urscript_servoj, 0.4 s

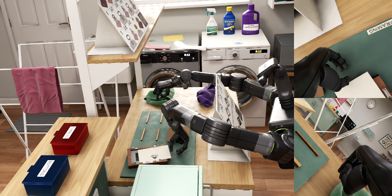R joints 110 28 -82 46 102 -37 -26, 835 -191 70, 45 14 -88, 72 52 45, 0, tips 22 44 81, 17 48 125, 6 43 75, -10 40 66, -23 39 60. L joints 140 35 -121 81 -52 89 66, 568 239 32, 39 21 -90, 78 44 44, 19, tips 15 -30 124, 24 -64 125, 6 -64 125, -10 -40 66, -21 -40 59. Torso joints 116. Base. Camera 52 1511 975, 41 -81 -43, -91 -41 -9
servoj([1.9241, 0.4836, -1.4277, 0.7954, 1.7731, -0.6435, -0.4537]) # right
rq_move(255) # right
set_thumb([0.022, 0.044, 0.081]) # right
set_index([0.017, 0.048, 0.125]) # right
set_middle([0.006, 0.043, 0.075]) # right
set_ring([-0.010, 0.040, 0.066]) # right
set_little([-0.023, 0.039, 0.060]) # right
servoj([2.4405, 0.6106, -2.1164, 1.4059, -0.9025, 1.5607, 1.1446]) # left
rq_move(204) # left
set_thumb([0.015, -0.030, 0.124]) # left
set_index([0.024, -0.064, 0.125]) # left
set_middle([0.006, -0.064, 0.125]) # left
set_ring([-0.010, -0.040, 0.066]) # left
set_little([-0.021, -0.040, 0.059]) # left
set_torso([0.116])
set_base([0.000, 0.000, 0.0000])

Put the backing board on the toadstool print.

set_little([-0.022, 0.038, 0.060]) # right
servoj([2.4331, 0.6071, -2.1128, 1.3919, -0.8879, 1.5744, 1.1381]) # left
rq_move(205) # left
set_index([0.024, -0.063, 0.125]) # left
set_middle([0.006, -0.063, 0.125]) # left
set_ring([-0.010, -0.040, 0.065]) # left
set_little([-0.021, -0.040, 0.060]) # left
set_base([0.000, 0.000, 0.0004])
